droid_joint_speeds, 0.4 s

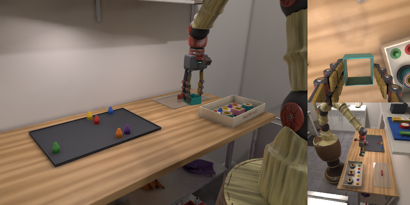R joints 51 18 28 81 1 53 -15, 421 -483 121, 1 1 -100, -60 -80 -1, 55. Torso joints 249. Base. Camera 125 512 446, 41 -85 -33, -90 -45 2

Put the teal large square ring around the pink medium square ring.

[0.36, 0.09, -0.04, -0.10, -0.01, 0.05, -0.59, 0.66, 0.000, 0.000, 0.000, 0.000]
